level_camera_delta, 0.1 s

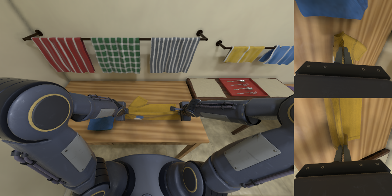R 229 584 372, 0 89 45, 1 -45 89, 4. L -158 584 373, 0 89 45, 1 -45 89, 4. Base. Head 0 49. Camera 1502, 0 75 66, 100 0 0

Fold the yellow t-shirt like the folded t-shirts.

R500516485500500500499 L499516485499500500496 B500500500 E499500
